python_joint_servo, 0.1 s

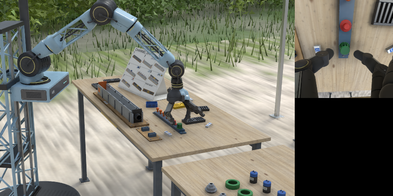R joints 11 50 13 85 -12 42 -26, 842 -26 63, 6 3 -100, 85 52 7, 49, tips 0 -37 176, 30 122 159, 0 35 178, -30 124 157. Torso joints 502. Base. Camera 1034 -2410 925, -14 94 -30, 99 15 0
arm.servo_j([0.187, 0.877, 0.221, 1.488, -0.206, 0.739, -0.448])
arm.gripper.move(0.049)
arm.move_thumb(0.000, -0.037, 0.176)
arm.move_index(0.030, 0.122, 0.159)
arm.move_middle(0.000, 0.035, 0.178)
arm.move_ring(-0.030, 0.124, 0.157)
torso.move(0.502)
base.move(0.000, 0.000, 0.000)

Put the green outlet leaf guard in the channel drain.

arm.servo_j([0.179, 0.893, 0.217, 1.482, -0.210, 0.726, -0.442])
arm.gripper.move(0.040)
arm.move_thumb(0.000, -0.032, 0.176)
arm.move_index(0.030, 0.125, 0.157)
arm.move_middle(0.000, 0.030, 0.178)
